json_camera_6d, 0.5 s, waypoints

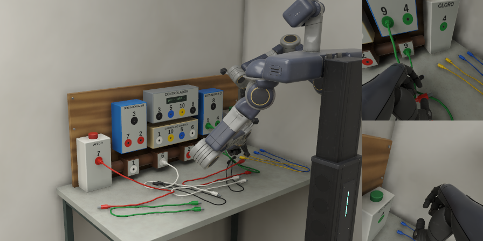R 324 -106 2143, 3 77 64, 69 -48 54, 13, tips 17 27 106, 17 67 107, 6 43 74, -10 40 66, -21 39 59. L 293 162 2061, 43 74 52, 57 22 -79, 13, tips 17 -27 106, 17 -67 108, 6 -43 74, -10 -40 66, -22 -39 59. Base. Camera 769, 1 -97 -26
{"right": {"position": [0.324, -0.106, 2.143], "rotation": [-0.724, -0.423, 0.545, 0.690, -0.481, 0.542], "gripper": 0.013, "thumb": [0.017, 0.027, 0.106], "index": [0.017, 0.067, 0.107], "middle": [0.006, 0.043, 0.074], "ring": [-0.010, 0.040, 0.066], "little": [-0.021, 0.039, 0.059]}, "left": {"position": [0.293, 0.162, 2.061], "rotation": [0.698, -0.637, 0.326, 0.570, 0.219, -0.792], "gripper": 0.013, "thumb": [0.017, -0.027, 0.106], "index": [0.017, -0.067, 0.108], "middle": [0.006, -0.043, 0.074], "ring": [-0.010, -0.040, 0.066], "little": [-0.022, -0.039, 0.059]}, "base": [0.000, 0.000, 0.000]}

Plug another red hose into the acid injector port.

{"right": {"position": [0.324, -0.106, 2.143], "rotation": [-0.723, -0.423, 0.545, 0.690, -0.481, 0.542], "gripper": 0.013, "thumb": [0.017, 0.027, 0.106], "index": [0.017, 0.067, 0.107], "middle": [0.006, 0.044, 0.075], "ring": [-0.010, 0.040, 0.066], "little": [-0.021, 0.039, 0.059]}, "left": {"position": [0.290, 0.210, 2.084], "rotation": [0.680, -0.657, 0.326, 0.585, 0.217, -0.782], "gripper": 0.005, "thumb": [0.018, -0.032, 0.106], "index": [0.018, -0.062, 0.108], "middle": [0.006, -0.044, 0.074], "ring": [-0.010, -0.040, 0.066], "little": [-0.021, -0.039, 0.059]}, "base": [0.000, 0.000, 0.000]}
